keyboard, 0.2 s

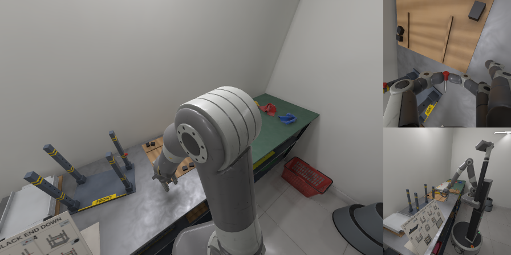R -176 701 427, -26 87 41, 63 48 -61, 7, tips 0 -18 158, 30 95 176, 0 12 161, -30 94 176. Base. Camera 806, 0 64 77, 100 0 0

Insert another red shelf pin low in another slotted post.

> a34 r13 s5 i2 e7 j4 x7
